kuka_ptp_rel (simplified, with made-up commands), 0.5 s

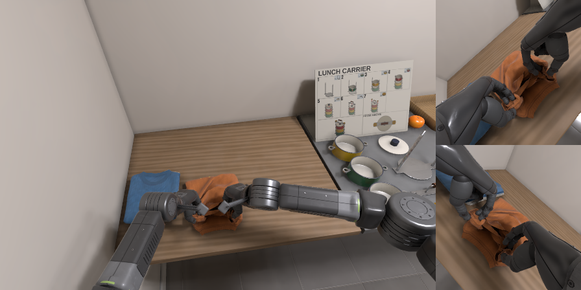R joints 90 7 -88 66 57 -63 63, 637 59 52, -5 13 -99, 99 10 -4, 17, tips 15 33 124, 24 64 125, 6 64 125, -10 41 62, -21 40 56. L joints 97 34 -101 63 105 -46 -2, 663 177 52, -10 -10 -99, -87 49 4, 16, tips 15 -31 124, 25 -62 127, 7 -63 125, -10 -41 61, -21 -40 56. Torso joints 221. Base. Camera 234 210 764, 69 -20 -69, -32 -95 -4

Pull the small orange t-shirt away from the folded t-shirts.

R: PTP_REL {A1 0.23, A2 0.42, A3 0.13, A4 1.22, A5 -0.11, A6 -0.64, A7 0.61}
R: GRIP(35.5)
R: SET_thumb({thumb_x 0.2, thumb_y -0.8, thumb_z 0.1})
R: SET_index({index_x -0.3, index_y 0.9, index_z 0.4})
R: SET_ring({ring_x 0.1, ring_y 0.0, ring_z 1.4})
R: SET_little({little_x -0.4, little_y -0.9, little_z 0.4})
L: PTP_REL {A1 0.67, A2 0.96, A3 -0.44, A4 1.96, A5 -1.00, A6 0.31, A7 1.32}
L: GRIP(34.9)
L: SET_thumb({thumb_x 0.0, thumb_y 0.1, thumb_z 0.1})
L: SET_index({index_x 0.0, index_y -0.4, index_z 0.0})
L: SET_middle({middle_x -0.9, middle_y -2.1, middle_z 0.6})
L: SET_little({little_x -0.5, little_y 0.8, little_z 1.6})
